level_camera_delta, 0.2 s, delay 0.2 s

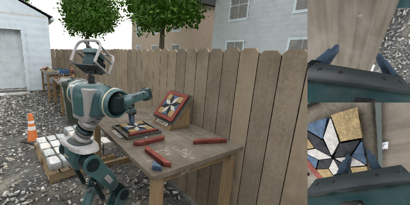R -169 573 1681, 8 99 -11, -53 14 84, 45. L -397 521 1803, 0 100 -1, -87 0 -50, 110. Base. Camera 623, 1 23 97, 100 -3 0

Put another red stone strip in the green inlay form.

R503489495500500500504 B500500500
